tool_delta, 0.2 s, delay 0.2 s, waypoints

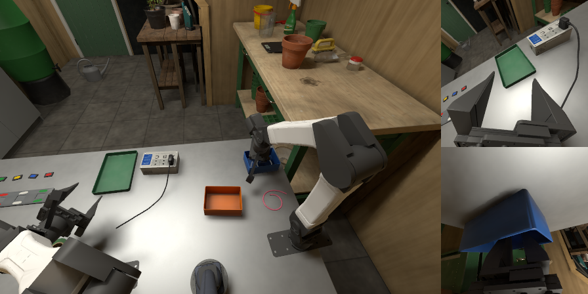R 156 625 497, 13 86 50, -97 1 24, 19. L -406 512 286, 6 41 91, 80 53 -29, 75. Camera 645, 0 73 68, 100 0 0

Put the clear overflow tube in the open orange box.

R500501503500500500500
